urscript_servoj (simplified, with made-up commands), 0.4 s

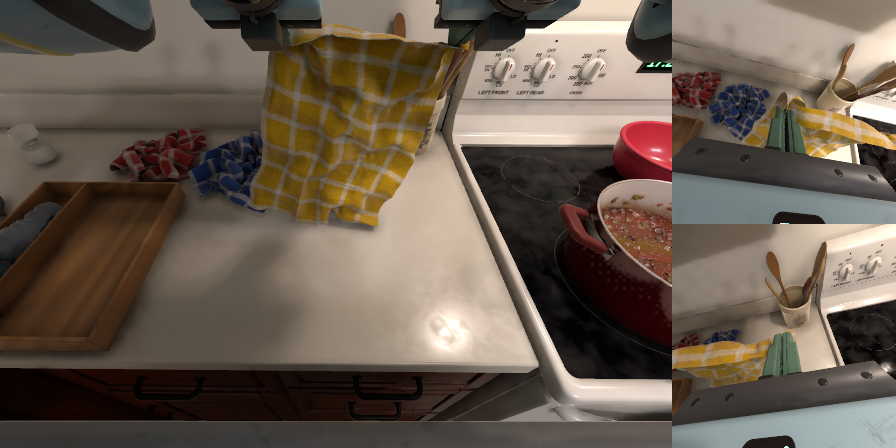R joints 129 38 -81 111 -121 88 -109, 573 -153 1259, 82 0 -57, 0 -100 0, 1. L joints 130 25 -82 104 -122 91 -103, 573 70 1259, 82 0 -58, 0 -100 0, 2. Torso joints 459. Base. Head 0 49. Camera 160 0 1372, 66 0 -75, 0 -100 0
right: servoj([2.2574, 0.6662, -1.4064, 1.9354, -2.1066, 1.5282, -1.9002])
right: rq_move(252)
left: servoj([2.2763, 0.4288, -1.4315, 1.8200, -2.1282, 1.5851, -1.7905])
left: rq_move(250)
set_torso([0.459])
set_base([0.000, 0.000, 0.0000])
set_head([0.0004, 0.8495])

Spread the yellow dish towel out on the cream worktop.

right: servoj([2.2126, 0.6448, -1.4335, 1.7955, -2.2062, 1.4048, -1.9751])
right: rq_move(255)
left: servoj([2.2434, 0.3662, -1.4750, 1.6542, -2.2336, 1.4681, -1.8487])
left: rq_move(255)
set_base([0.000, 0.000, -0.0001])
